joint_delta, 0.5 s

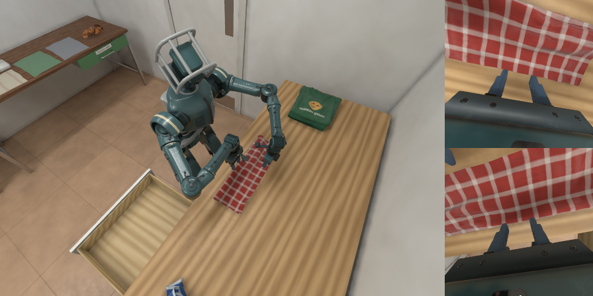R joints 76 32 -86 123 70 -94 90, 364 -78 899, 14 0 -99, -1 -100 0, 45. L joints 93 11 -103 70 103 -82 -123, 502 29 898, -13 -1 -99, 1 100 -1, 46. Torso joints 377. Base. Camera 646 -590 1902, -34 46 -82, 84 55 -4

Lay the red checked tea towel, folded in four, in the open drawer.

R474400463446457513551500 L464409490427492522525500 B500500500
